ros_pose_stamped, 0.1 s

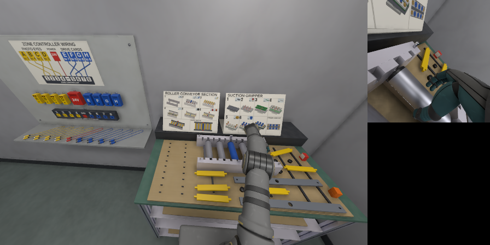R 582 -293 81, -3 0 -100, -3 -100 0, 51, tips 12 7 104, 18 71 105, 3 71 105. Base. Camera 27 163 715, 80 5 -60, 6 -100 0
pose: {position: {x: 0.5821, y: -0.2928, z: 0.0809}, orientation: {x: 1.000, y: -0.015, z: -0.014, w: 0.002}}
gripper: {position: 0.0514}
thumb: {thumb_x: 0.0121, thumb_y: 0.0071, thumb_z: 0.1044}
index: {index_x: 0.0176, index_y: 0.0709, index_z: 0.1052}
middle: {middle_x: 0.0031, middle_y: 0.0713, middle_z: 0.1054}
base: {forward: 0.0000, left: 0.0000, turn_left: 0.000}

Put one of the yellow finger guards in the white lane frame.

pose: {position: {x: 0.5821, y: -0.2916, z: 0.1163}, orientation: {x: 1.000, y: -0.015, z: -0.014, w: 0.002}}
gripper: {position: 0.0518}
thumb: {thumb_x: 0.0128, thumb_y: 0.0069, thumb_z: 0.1044}
index: {index_x: 0.0176, index_y: 0.0712, index_z: 0.1052}
middle: {middle_x: 0.0031, middle_y: 0.0716, middle_z: 0.1054}
